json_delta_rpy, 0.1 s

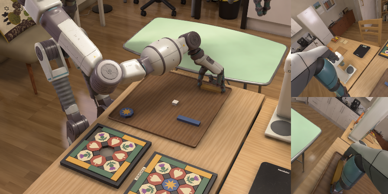R 581 368 26, 1 0 -100, 92 40 1, 66, tips 22 0 154, 22 118 156, 9 54 87. L 740 325 499, 0 0 -100, -100 0 0, 119, tips 22 14 152, 30 -130 154, 6 -130 154. Camera 1594 -889 1135, -62 52 -59, 65 76 -1

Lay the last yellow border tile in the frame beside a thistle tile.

{"right": {"position": {"x": 0.1, "y": 0.0, "z": 1.7}, "grip": 0.42, "middle": {"middle_x": 0.0, "middle_y": 0.2, "middle_z": -1.3}}}
